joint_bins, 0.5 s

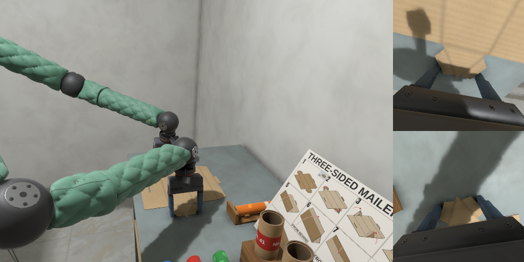R joints 47 40 -61 82 -132 93 -47, 827 -384 15, -3 -21 -98, -99 14 0, 85. L joints 57 13 -74 66 -130 90 -47, 880 -21 14, 3 21 -98, -99 14 0, 85. Torso joints 817. Base. Camera 517 -1076 602, 40 84 -37, 91 -42 5

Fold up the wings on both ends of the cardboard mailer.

122 134 141 132 148 112 120 180 123 136 141 136 143 115 120 180 128 128 128 128
